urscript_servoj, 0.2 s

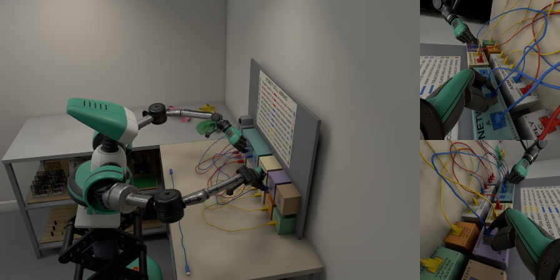R joints 116 45 -105 72 129 -41 -91, 713 -189 169, 67 0 -74, 2 100 2, 0, tips 18 37 124, 16 60 125, 7 45 63, -11 43 55, -22 42 51. L joints 113 40 -100 70 127 -40 -90, 723 144 169, 69 -4 -72, 2 100 -3, 3, tips 17 -34 124, 22 -58 126, 6 -46 62, -10 -43 56, -22 -42 50. Torso joints 192. Base. Camera 235 -1351 1091, 18 86 -48, 98 -20 -1
servoj([2.0249, 0.7906, -1.8254, 1.2561, 2.2600, -0.7165, -1.5934]) # right
rq_move(254) # right
set_thumb([0.018, 0.037, 0.124]) # right
set_index([0.016, 0.060, 0.125]) # right
set_middle([0.007, 0.045, 0.063]) # right
set_ring([-0.011, 0.043, 0.055]) # right
set_little([-0.022, 0.042, 0.051]) # right
servoj([1.9678, 0.7020, -1.7529, 1.2185, 2.2139, -0.6948, -1.5718]) # left
rq_move(247) # left
set_thumb([0.017, -0.034, 0.124]) # left
set_index([0.022, -0.058, 0.126]) # left
set_middle([0.006, -0.046, 0.062]) # left
set_ring([-0.010, -0.043, 0.056]) # left
set_little([-0.022, -0.042, 0.050]) # left
set_torso([0.192])
set_base([0.000, 0.000, 0.0000])

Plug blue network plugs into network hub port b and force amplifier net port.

servoj([2.0128, 0.7787, -1.8183, 1.2251, 2.2669, -0.7198, -1.6118]) # right
rq_move(255) # right
set_thumb([0.018, 0.068, 0.108]) # right
set_index([0.023, 0.028, 0.108]) # right
servoj([1.9632, 0.6938, -1.7524, 1.2069, 2.2161, -0.6999, -1.5760]) # left
rq_move(255) # left
set_thumb([0.018, -0.054, 0.117]) # left
set_index([0.020, -0.037, 0.117]) # left
